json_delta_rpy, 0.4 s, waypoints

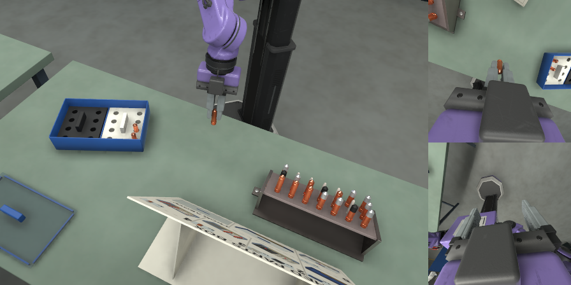R 353 -235 1441, 0 0 -100, 0 -100 0, 94. L 315 549 1016, 11 18 -98, 90 -44 2, 13. Base. Camera 487 1060 1587, -20 -58 -79, -96 28 4

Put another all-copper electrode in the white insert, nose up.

{"right": {"position": {"x": -0.3, "y": -0.1, "z": 0.1}, "rotation": {"roll": 0.1, "pitch": 0.0, "yaw": 0.0}}, "left": {"position": {"x": 131.6, "y": -101.5, "z": -17.0}, "rotation": {"roll": -7.4, "pitch": 4.8, "yaw": 6.4}, "grip": 0.00}}
